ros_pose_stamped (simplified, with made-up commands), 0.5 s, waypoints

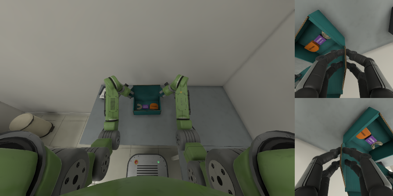R 596 -128 161, 37 25 -89, -64 77 -5, 0, tips 19 -10 146, 18 3 145, -18 7 146, -18 -6 146. L 589 140 160, 38 -25 -89, 62 78 4, 0, tips 19 8 146, 18 -4 145, -18 -7 146, -18 5 146. Base. Head 0 55. Camera 106 0 799, 57 0 -82, 0 -100 0
right_pose: {position: {x: 0.5963, y: -0.1282, z: 0.1612}, orientation: {x: -0.338, y: 0.912, z: 0.056, w: 0.224}}
right_gripper: {position: 0.0000}
right_thumb: {thumb_x: 0.0186, thumb_y: -0.0096, thumb_z: 0.1456}
right_index: {index_x: 0.0184, index_y: 0.0025, index_z: 0.1445}
right_middle: {middle_x: -0.0184, middle_y: 0.0067, middle_z: 0.1457}
right_ring: {ring_x: -0.0184, ring_y: -0.0056, ring_z: 0.1457}
left_pose: {position: {x: 0.5894, y: 0.1396, z: 0.1598}, orientation: {x: 0.325, y: 0.917, z: -0.057, w: 0.226}}
left_gripper: {position: 0.0000}
left_thumb: {thumb_x: 0.0190, thumb_y: 0.0078, thumb_z: 0.1457}
left_index: {index_x: 0.0184, index_y: -0.0043, index_z: 0.1450}
left_middle: {middle_x: -0.0184, middle_y: -0.0069, middle_z: 0.1456}
left_ring: {ring_x: -0.0184, ring_y: 0.0053, ring_z: 0.1455}
base: {forward: 0.0000, left: 0.0000, turn_left: 0.000}
head: {pan: 0.001, tilt: 0.961}

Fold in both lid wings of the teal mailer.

right_pose: {position: {x: 0.5842, y: -0.1079, z: 0.1588}, orientation: {x: -0.104, y: 0.961, z: 0.016, w: 0.255}}
right_gripper: {position: 0.0001}
right_thumb: {thumb_x: 0.0186, thumb_y: 0.0190, thumb_z: 0.1277}
right_index: {index_x: 0.0184, index_y: -0.0317, index_z: 0.1176}
right_middle: {middle_x: -0.0184, middle_y: -0.0324, middle_z: 0.1161}
right_ring: {ring_x: -0.0184, ring_y: 0.0315, ring_z: 0.1170}
left_pose: {position: {x: 0.5780, y: 0.1184, z: 0.1577}, orientation: {x: 0.088, y: 0.963, z: -0.015, w: 0.256}}
left_thumb: {thumb_x: 0.0180, thumb_y: -0.0211, thumb_z: 0.1278}
left_index: {index_x: 0.0184, index_y: 0.0316, index_z: 0.1176}
left_middle: {middle_x: -0.0184, middle_y: 0.0315, middle_z: 0.1177}
left_ring: {ring_x: -0.0184, ring_y: -0.0316, ring_z: 0.1171}
base: {forward: 0.0001, left: 0.0000, turn_left: 0.000}
